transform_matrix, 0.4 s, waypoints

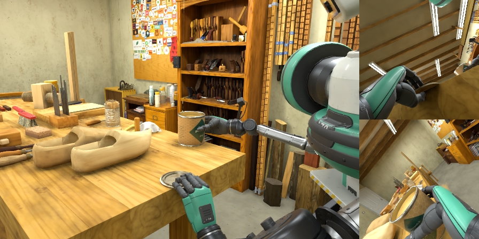R 359 -520 71, 97 23 -11, 23 -97 0, 96, tips 15 -21 118, 21 111 122, 4 111 123, -12 110 120, -28 108 100. L 395 -143 3, 47 -88 0, 0 1 -100, 14, tips 15 -32 124, 21 -62 125, 4 -61 125, -12 -62 122, -28 -64 109. Camera 412 525 355, 0 -97 -24, -100 0 0
right matrix: 0.105 0.230 0.967 0.359 0.020 -0.973 0.229 -0.520 0.994 -0.005 -0.107 0.071; gripper: 0.096; thumb: 0.015 -0.021 0.118; index: 0.021 0.111 0.122; middle: 0.004 0.111 0.123; ring: -0.012 0.110 0.120; little: -0.028 0.108 0.100
left matrix: -0.884 0.001 0.468 0.395 -0.468 0.005 -0.884 -0.143 -0.003 -1.000 -0.004 0.003; gripper: 0.014; thumb: 0.015 -0.032 0.124; index: 0.021 -0.062 0.125; middle: 0.004 -0.061 0.125; ring: -0.012 -0.062 0.122; little: -0.028 -0.064 0.109

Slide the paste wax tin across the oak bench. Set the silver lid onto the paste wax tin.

right gripper: 0.088; thumb: 0.015 -0.012 0.124; index: 0.021 0.104 0.125; middle: 0.004 0.098 0.125; ring: -0.012 0.098 0.121; little: -0.028 0.096 0.106
left gripper: 0.001; thumb: 0.015 -0.039 0.124; index: 0.021 -0.053 0.125; middle: 0.004 -0.053 0.125; ring: -0.012 -0.053 0.122; little: -0.028 -0.056 0.109
